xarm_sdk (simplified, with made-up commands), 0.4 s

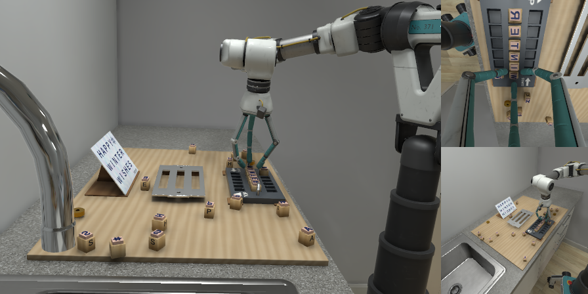R 388 -240 64, -5 -14 -99, 60 -80 8, 33, tips 0 -25 199, 20 12 199, -18 9 198. Base. Camera 935 611 360, -45 -86 -25, -89 46 5
arm.set_servo_cartesian([388.4, -240.2, 63.6, 175.6, 7.2, 36.6])
arm.set_gripper_position(159)
arm.move_thumb(0.0, -24.8, 199.2)
arm.move_index(19.7, 11.6, 199.2)
arm.move_middle(-18.2, 9.2, 198.4)
base.move(0.0, 0.0, 0.0)

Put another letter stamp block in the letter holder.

arm.set_servo_cartesian([420.0, -201.8, 72.7, 177.5, 6.1, 45.2])
arm.set_gripper_position(174)
arm.move_thumb(0.0, -25.1, 199.1)
arm.move_index(21.4, 12.3, 199.2)
arm.move_middle(-20.7, 11.4, 199.3)
base.move(0.0, -0.2, 0.0)
